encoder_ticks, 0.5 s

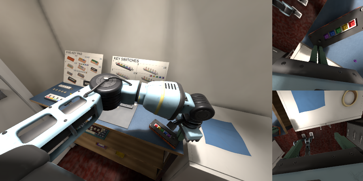R joints -3 114 41 115 -68 89 -141, 415 -377 200, 0 0 -100, 0 -100 0, 110. L joints 118 -5 -99 77 94 -81 -166, 464 -103 34, 0 0 -100, 93 37 0, 5. Torso joints 409. Base. Camera 195 28 470, 76 25 -60, 32 -95 0
2010,3343,2513,3358,1277,3061,443,110,3393,1990,919,2928,3113,1123,158,5,409,0,0,2048

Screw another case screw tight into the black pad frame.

2010,3343,2514,3358,1278,3061,443,110,3393,1988,919,2928,3113,1123,163,20,409,0,0,2048
